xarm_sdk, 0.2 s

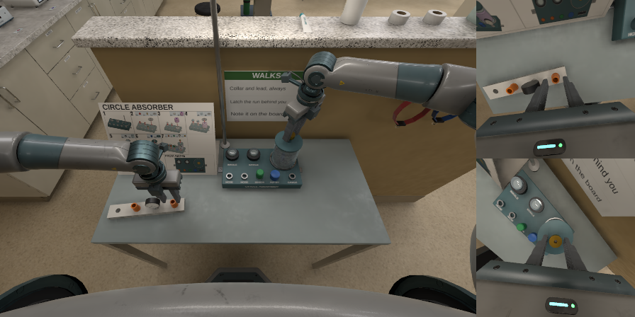R 614 -190 202, 6 6 -100, 64 -77 0, 41. L 420 240 76, 0 1 -100, 0 -100 -1, 39. Base. Head 0 55. Camera 128 0 749, 57 0 -82, 0 -100 0
right.set_servo_cartesian([614.4, -190.2, 202.2, -179.8, -4.8, 40.0])
right.set_gripper_position(273)
left.set_servo_cartesian([420.0, 240.4, 76.2, -179.7, 0.0, 0.0])
left.set_gripper_position(259)
base.move(0.0, 0.0, 0.0)
head.move(0.1, 55.0)

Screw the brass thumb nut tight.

right.set_servo_cartesian([614.7, -188.8, 203.1, -179.8, -0.2, 40.0])
left.set_servo_cartesian([420.2, 241.0, 76.0, -179.7, 0.0, 0.0])
base.move(0.1, -0.1, 0.0)
